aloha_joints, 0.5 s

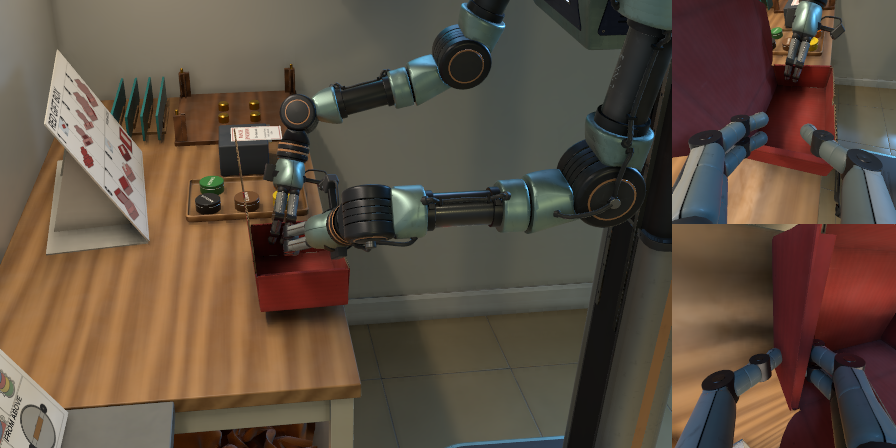R joints 15 4 60 36 -66 -108, 535 -162 36, 22 47 -85, -14 88 45, 4, tips 0 -9 143, 12 11 145, -12 11 145. L joints 0 -4 89 46 -72 0, 486 44 145, 29 -73 -62, -96 -23 -17, 34, tips 0 26 146, 12 -25 147, -12 -25 147. Torso joints 915. Base. Camera 554 1179 834, -8 -86 -50, -100 10 0
[0.002, -0.064, 1.556, 0.809, -1.265, 0.007, 0.27, 0.000, 0.026, 0.146, 0.012, -0.025, 0.147, -0.012, -0.025, 0.147, 0.267, 0.071, 1.051, 0.628, -1.145, -1.880, 0.03, 0.000, -0.009, 0.143, 0.012, 0.011, 0.145, -0.012, 0.011, 0.145, 0.915, 0.000, 0.000, 0.000]

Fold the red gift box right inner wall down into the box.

[0.002, -0.064, 1.555, 0.809, -1.265, 0.007, 0.27, 0.000, 0.026, 0.146, 0.012, -0.025, 0.147, -0.012, -0.026, 0.147, 0.334, 0.126, 0.944, 0.696, -1.141, -1.946, 0.00, 0.000, 0.014, 0.129, 0.012, -0.009, 0.135, -0.012, -0.009, 0.134, 0.915, 0.000, 0.000, 0.000]
